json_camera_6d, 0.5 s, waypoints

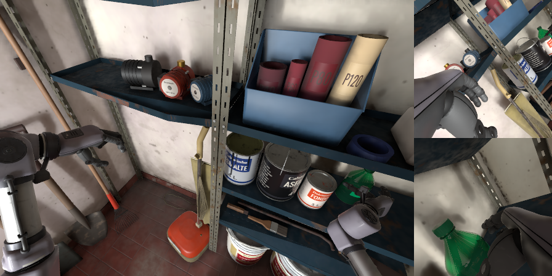R 587 186 678, 24 -29 93, 97 16 -20, 96, tips 15 -13 123, 26 105 124, 5 106 125, -16 106 122, -40 102 103. L -279 51 536, 24 50 83, -66 71 -23, 44, tips 15 -17 124, 23 -76 125, 5 -76 125, -11 -40 66, -27 -37 59. Base. Head -10 40. Camera 1518, 0 -76 -64
{"right": {"position": [0.587, 0.186, 0.678], "rotation": [0.090, -0.943, -0.320, 0.966, 0.161, -0.201], "gripper": 0.096, "thumb": [0.015, -0.013, 0.123], "index": [0.026, 0.105, 0.124], "middle": [0.005, 0.106, 0.125], "ring": [-0.016, 0.106, 0.122], "little": [-0.040, 0.102, 0.103]}, "left": {"position": [-0.279, 0.051, 0.536], "rotation": [0.711, 0.494, -0.499, -0.660, 0.713, -0.235], "gripper": 0.044, "thumb": [0.015, -0.017, 0.124], "index": [0.023, -0.076, 0.125], "middle": [0.005, -0.076, 0.125], "ring": [-0.011, -0.040, 0.066], "little": [-0.027, -0.037, 0.059]}, "base": [0.000, 0.000, 0.000], "head": [-0.176, 0.701]}

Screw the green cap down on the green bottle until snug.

{"right": {"position": [0.562, 0.214, 0.580], "rotation": [0.170, -0.924, -0.342, 0.884, 0.296, -0.361], "gripper": 0.096, "thumb": [0.016, -0.013, 0.123], "index": [0.026, 0.105, 0.124], "middle": [0.005, 0.107, 0.125], "ring": [-0.016, 0.106, 0.122], "little": [-0.040, 0.102, 0.103]}, "left": {"position": [-0.279, 0.051, 0.536], "rotation": [0.712, 0.494, -0.499, -0.660, 0.713, -0.235], "gripper": 0.044, "thumb": [0.015, -0.017, 0.124], "index": [0.023, -0.077, 0.125], "middle": [0.005, -0.076, 0.125], "ring": [-0.012, -0.040, 0.066], "little": [-0.027, -0.038, 0.059]}, "base": [0.000, 0.000, 0.000], "head": [-0.176, 0.701]}
